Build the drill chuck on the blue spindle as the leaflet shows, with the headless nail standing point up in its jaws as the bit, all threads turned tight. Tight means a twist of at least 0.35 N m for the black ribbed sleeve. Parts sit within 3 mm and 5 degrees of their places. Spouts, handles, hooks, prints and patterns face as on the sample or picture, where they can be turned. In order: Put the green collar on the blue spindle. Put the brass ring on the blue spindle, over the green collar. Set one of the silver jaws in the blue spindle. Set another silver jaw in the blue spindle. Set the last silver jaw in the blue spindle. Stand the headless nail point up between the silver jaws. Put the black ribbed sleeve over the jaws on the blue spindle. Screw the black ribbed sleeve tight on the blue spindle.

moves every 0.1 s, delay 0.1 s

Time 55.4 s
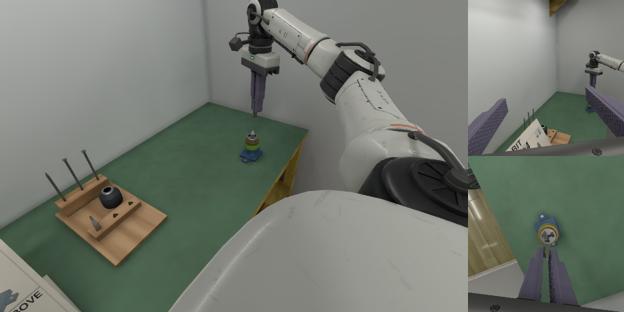C538 R519586419501600500452501588010e554537355 L412511237508507599599489492128e413578146 E442538

R499512501
R499504500
hold
hold
R501509500
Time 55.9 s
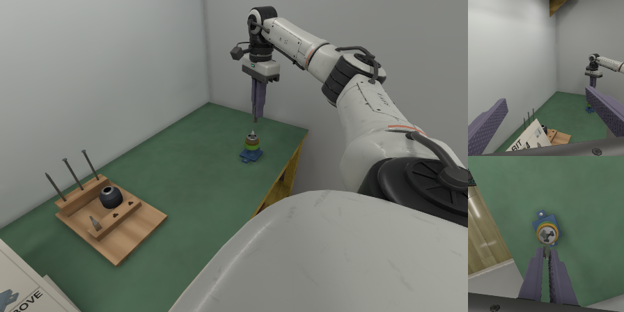C538 R519589419502600500452500588010e555538355 L412511237508507599599489492128e413577146 E442538

R501518501
R500524501
R500525500
R500521500
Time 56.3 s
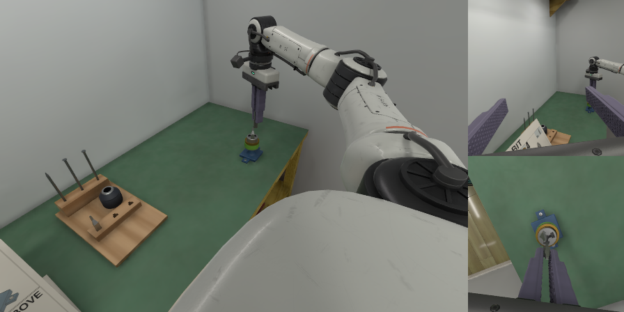C538 R519597419502600500452501588010e556541355 L412511237508507599599489492128e413577146 E442538

R500515500
R500512500
R500512500
R500512500
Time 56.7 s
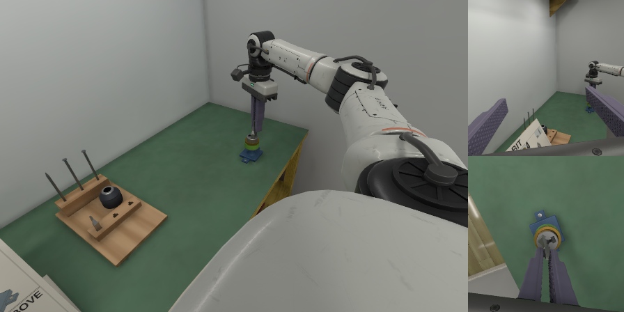C538 R519604419502600500452500588010e557542355 L412511237508507599599489492128e413577146 E442538

R500511500
hold
R500501500
hold
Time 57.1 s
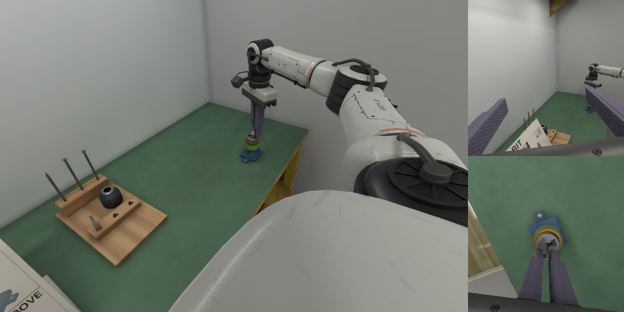C538 R519608419502600500452500588010e557543355 L412511237508507599599489492128e413577146 E442538

hold
R500501500500499500516
hold
hold
hold
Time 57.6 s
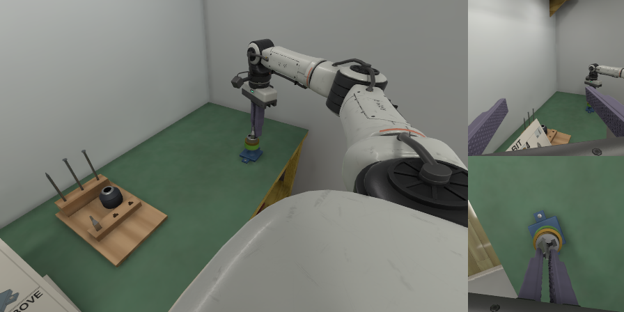C538 R519608419501600500451500587018e557543355 L412512237508507599599489492128e413578146 E442538

hold
hold
R500494500
R500484500
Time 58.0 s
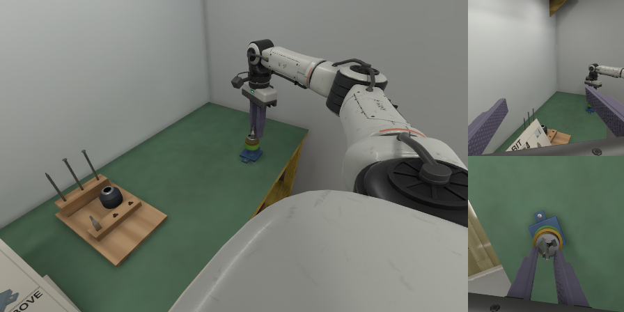C538 R519607419502600500451500587026e557543355 L412511237508507599599489492128e413577146 E442538

R499475499500501500500e501491501
R497469498500502500500
R488469489500504500503
R473473477500507500500
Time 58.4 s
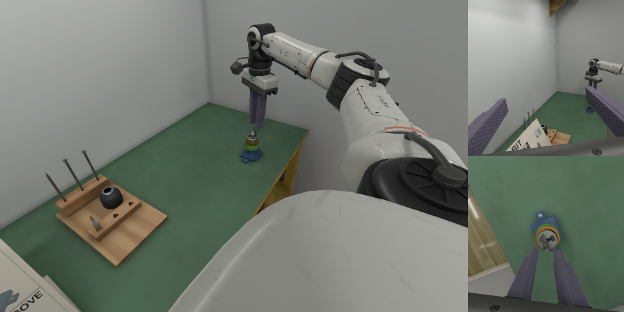C538 R517595417501600500454500589026e557540355 L412512237508507599599489493128e414578146 E442538

R461479468500510500500
R455485462500511500500
R453489460500512500500
R453493459499513501500
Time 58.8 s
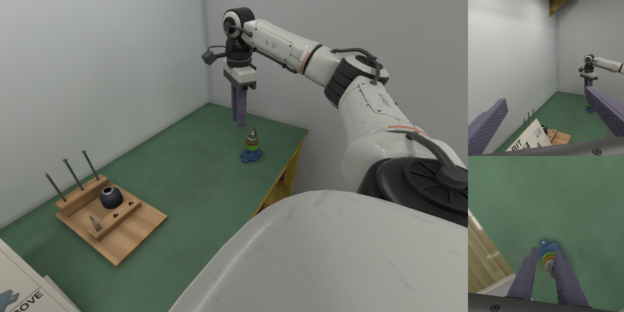C538 R498588401502600501469499595029e555539355 L412512237508507599599489492128e414578146 E442538

R452496459499514501500
R452497459499515501500e476498504
R452498460499515500500e473497503
R452500460500515501500
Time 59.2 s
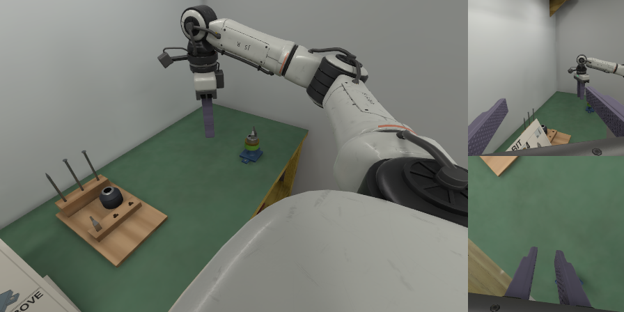C538 R477586383501600501491499600029e544538357 L412512237508507599599489493128e414578146 E442538

R453502460500515501500
R453503459499515501500
R452504459499515501500
R452506460500515500500
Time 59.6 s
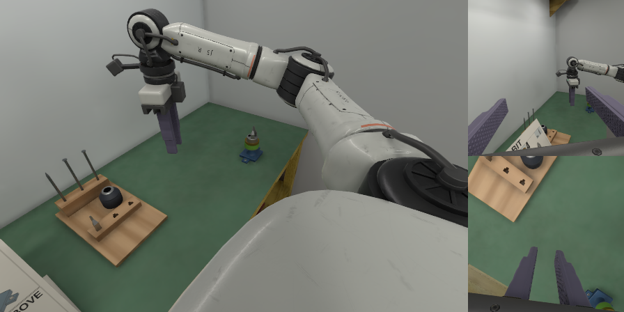C538 R457587365501600501513499599029e528539357 L412511237508507599599489493128e413577146 E442538

R453508461500515500500
R453510460500514501500
R453513461500514501500
R454516462500513501500
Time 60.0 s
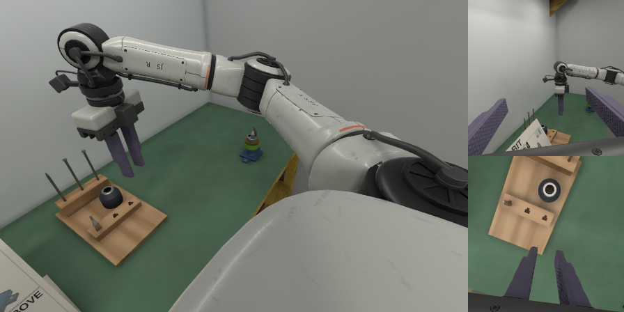C538 R436591347501600501535499594029e508540352 L412512237508507599599489493128e413578146 E442538

R457521464500512501500
R462527468500511501500e465506481
R472528476500508501500e476508485
R484525486500505501500
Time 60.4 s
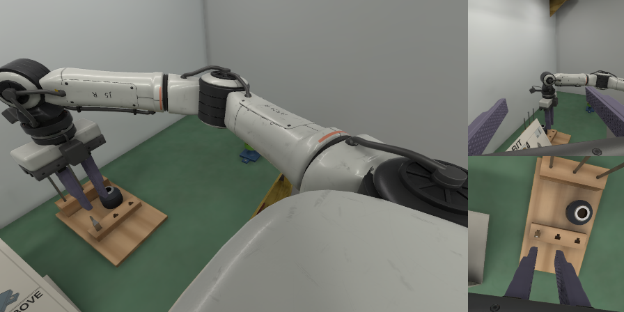C538 R420602333501600501549499587029e493543343 L412512237508507599599489493128e414578146 E442538

R494518495499503501500
hold
R500501501
hold
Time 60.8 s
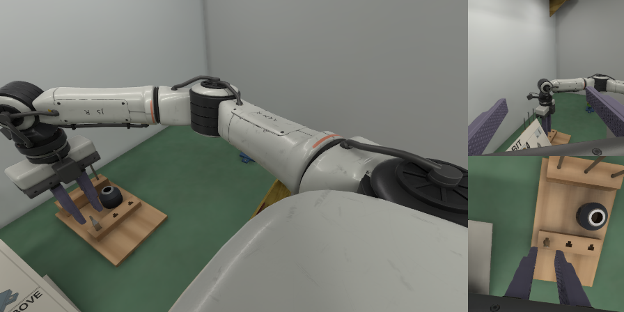C538 R418607331500600500552500586029e492546343 L412511237508507599599489492128e413577146 E442538

hold
R500509500
R500519500501501500500
R500523501
R500521500
